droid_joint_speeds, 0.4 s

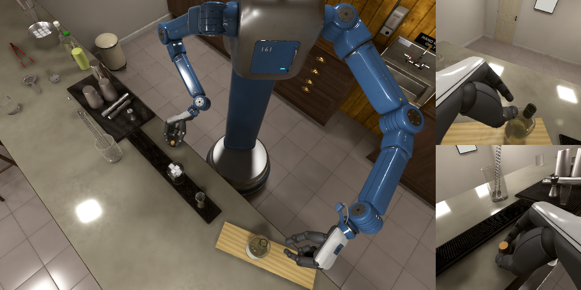R joints -50 32 -11 128 -49 -77 162, 315 -475 17, 72 -16 -68, -18 -98 4, 14, tips 26 40 177, 22 89 178, 9 62 103, -14 57 92, -30 56 83. L joints 67 33 -73 73 101 -37 23, 895 35 284, -18 -71 -68, -97 24 0, 2, tips 21 -49 176, 23 -84 178, 9 -62 106, -14 -57 94, -30 -55 85. Torso joints 783. Camera 1013 -256 1267, -48 2 -88, 0 100 3

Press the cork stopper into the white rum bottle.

[0.00, 0.00, 0.00, 0.00, 0.00, 0.00, 0.00, 1.00, 0.001, 0.010, -0.003, 0.002, -0.007, -0.003, 0.000, 0.001, -0.010, 0.000, 0.002, -0.012, 0.001, 0.003, -0.009, 0.00, 0.00, 0.00, 0.00, 0.00, 0.00, 0.00, 0.98, 0.000, 0.000, 0.000, 0.000, 0.000, 0.000, 0.000, 0.000, 0.000, 0.000, 0.000, 0.000, 0.000, 0.000, 0.000, 0.000]
